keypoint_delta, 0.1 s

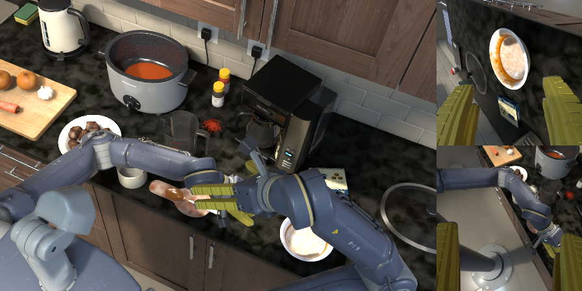R 50 842 535, -53 66 53, 80 18 57, 110. L 188 1214 675, 77 62 -12, -62 78 5, 81. Camera 1365, 4 80 60, 100 -5 0

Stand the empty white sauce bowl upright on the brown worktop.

done
